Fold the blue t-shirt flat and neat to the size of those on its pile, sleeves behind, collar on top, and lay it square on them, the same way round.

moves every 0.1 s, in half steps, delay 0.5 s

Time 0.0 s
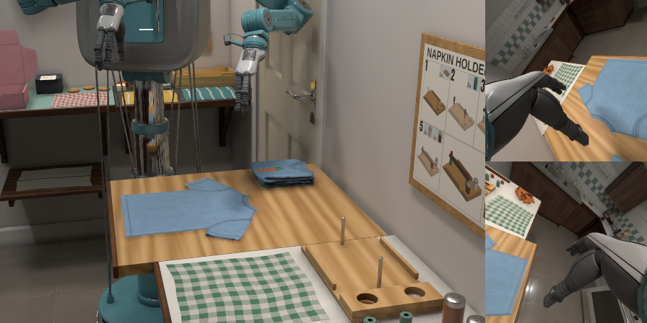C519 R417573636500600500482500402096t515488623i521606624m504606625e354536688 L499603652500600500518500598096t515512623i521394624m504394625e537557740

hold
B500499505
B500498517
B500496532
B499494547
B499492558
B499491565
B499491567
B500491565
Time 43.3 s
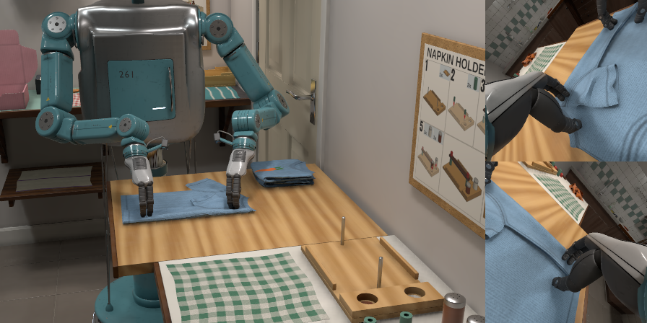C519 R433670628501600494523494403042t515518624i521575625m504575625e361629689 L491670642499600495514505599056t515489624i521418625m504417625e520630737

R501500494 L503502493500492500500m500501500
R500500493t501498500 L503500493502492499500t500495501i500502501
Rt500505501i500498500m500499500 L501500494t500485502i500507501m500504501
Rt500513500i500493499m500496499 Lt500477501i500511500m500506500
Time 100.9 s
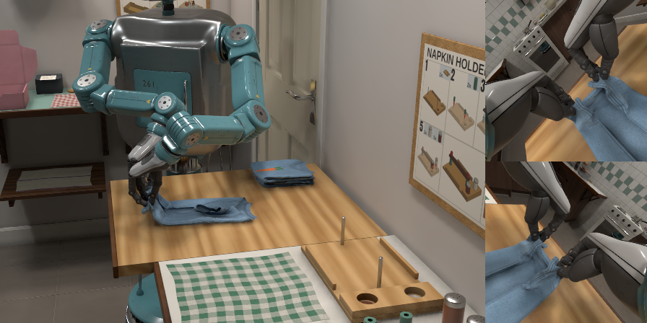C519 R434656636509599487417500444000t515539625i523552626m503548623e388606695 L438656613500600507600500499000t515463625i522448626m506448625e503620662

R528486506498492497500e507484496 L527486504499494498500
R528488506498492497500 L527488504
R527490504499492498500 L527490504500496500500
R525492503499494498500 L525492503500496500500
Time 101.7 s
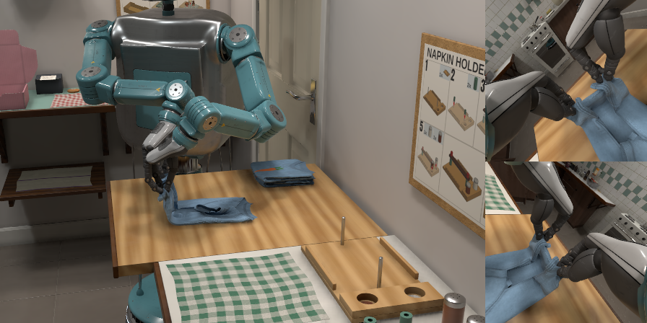C519 R445649638513598485425500434000t515540625i523552626m503548623e392600693 L448649615500600506600500506000t515463625i522448626m506448625e514621665

hold
R497500499 L498500501
R493500500 L491500501500502500500t505462481i496526487m499512494 B500501502
R484498498500502500500 L482500497 B499502506
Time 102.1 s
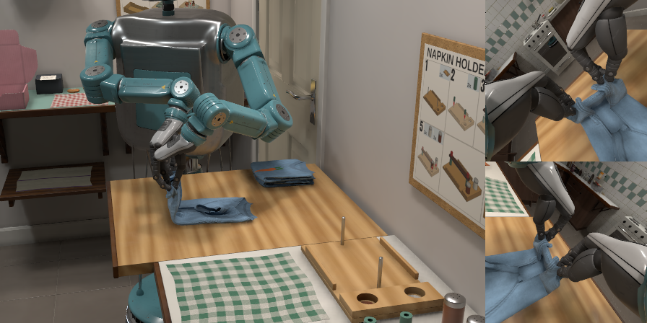C519 R449648639514598485427500432000t515540625i523552626m503548623e394600693 L452648616500600505600500509000t515463625i522448626m506448625e517621666

R475500497500504500500 L472500497500504500500 B497504509
R467500497500504500500 L463500498498506501500 B496506511
R461500499500506500500 L456500498498506501500 B496507514
R453500497500508500500 L447500496500506500500 B496508516
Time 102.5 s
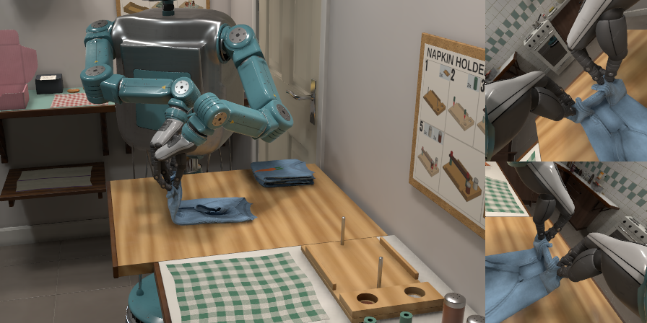C519 R449648639514598485427500432000t515540625i523552626m503548623e393600693 L452648616500600506600500509000t515463625i522448626m506448625e517621666

R445500495500508500500 L439500494500506500500 B495509518
R440500496500508500500e451498498 L435500494500508500500 B494510520
R438500497500508500500e450498499 L433500496500508500500 B494511521
R436500496501508502500e448500500 L428500496498510501500 B494511521
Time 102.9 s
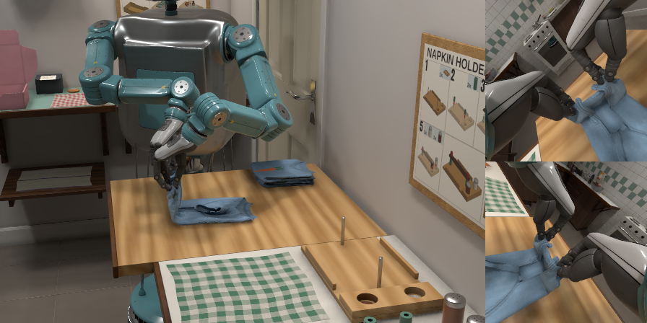C519 R449647639514598485427500432000t515540625i523552626m503548623e393601691 L452648616499600505600500509000t515463625i522448626m505448625e517621667

R436502496501510502500e449502502 L426500495498510501500 B493511522
R436500496500510500500 L426500495500510500500 B493511522
R437498498500510500500 L430498495500508500500 B494511522
R438500497500508500500 L432500494500508500500 B494510521
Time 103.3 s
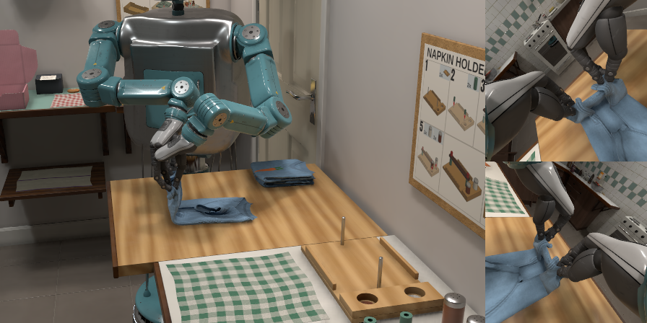C519 R449647639515598485427500432000t515540625i523552626m503548623e392601689 L452648616500600506600500509000t515463625i522448626m505448625e516618668

R442502495500508500500 L436500493498508501500 B495509519
R447500496500508500500 L440498496497508499500 B495509517
R455500496500506500500 L450500496499506498500 B495508515
R463500498500506500500e469494503 L457500497500504500500 B496506513
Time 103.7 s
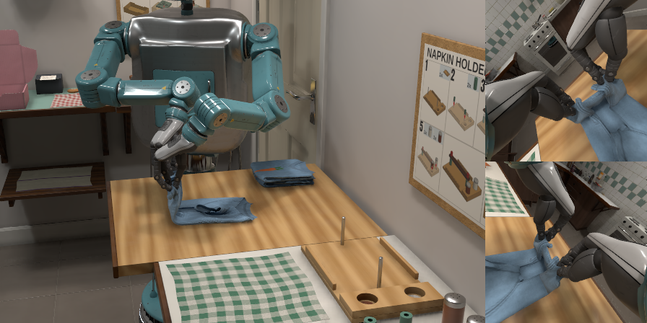C519 R449647639514598485427500432000t515540625i523552626m503548623e392602686 L452648616499600505600500509000t515463625i522448626m505448625e515614670

R468500499 L466500498500504500500 B497505511
R477500498500502500500 L475500497 B498504508
R487500499501502502500 L486500497500502500500 B499502504
R494500499
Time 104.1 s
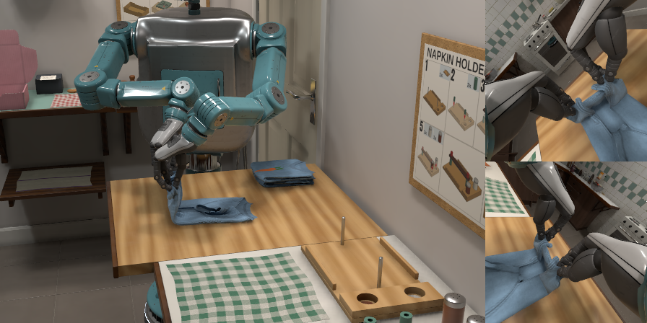C519 R449648639514598485427500432000t515540625i523552626m503548623e391603685 L452648616500600505600500509000t515463625i522448626m505448625e513608672

L497500499
hold
hold
hold
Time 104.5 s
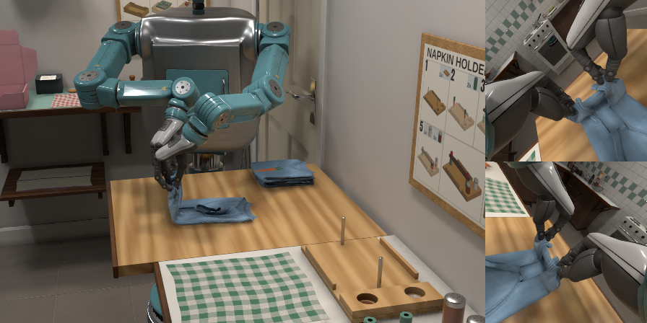C519 R449648639514598485427500432000t515540625i523552626m503548623e391602685 L452648616500600505600500509000t515463625i522448626m505448625e511604674

R508498502 L508498502
R518496503 L517494504
R525494503497498499500 L525494503
R528494503 L528496503501498502500
